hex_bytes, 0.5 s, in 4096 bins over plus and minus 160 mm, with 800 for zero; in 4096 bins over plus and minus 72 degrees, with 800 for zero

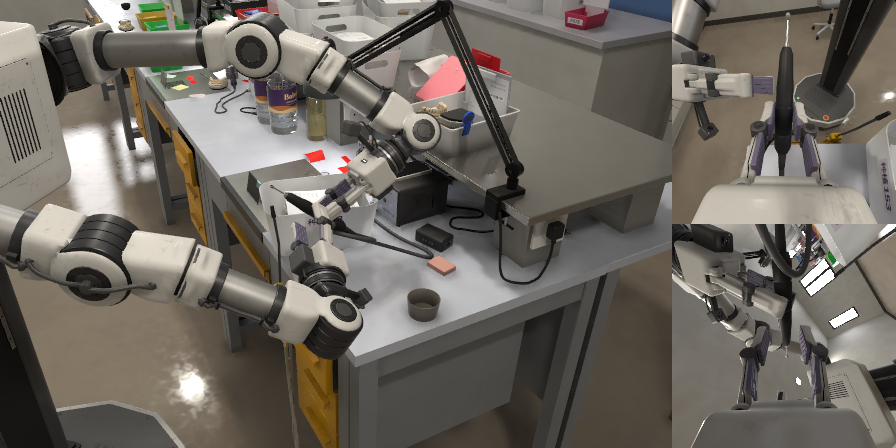R -48 510 848, -17 -19 97, -68 73 2, 40. L -28 522 899, -77 47 -44, -42 14 89, 21. Camera 738, -1 52 85, 100 1 0

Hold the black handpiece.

8167FF86980080080095F80180E812800800800FFF
